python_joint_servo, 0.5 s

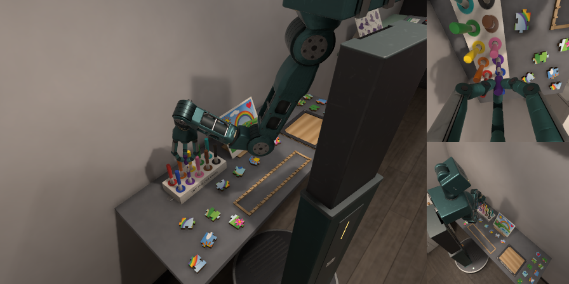R joints -54 13 112 -36 -108 -111, 340 283 180, -2 15 -99, -88 47 9, 11, tips 0 -13 152, 13 7 152, -11 6 152. Torso joints 786. Base. Camera -367 570 873, 66 -39 -64, -55 -83 -7
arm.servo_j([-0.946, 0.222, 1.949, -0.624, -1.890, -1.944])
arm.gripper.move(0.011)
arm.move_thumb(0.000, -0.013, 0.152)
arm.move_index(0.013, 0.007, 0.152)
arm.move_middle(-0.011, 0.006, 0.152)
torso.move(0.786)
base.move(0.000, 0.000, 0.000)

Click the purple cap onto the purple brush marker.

arm.servo_j([-0.943, 0.217, 1.943, -0.615, -1.878, -1.940])
arm.gripper.move(0.000)
arm.move_thumb(0.001, 0.002, 0.143)
arm.move_index(-0.006, -0.008, 0.137)
arm.move_middle(0.005, -0.003, 0.142)
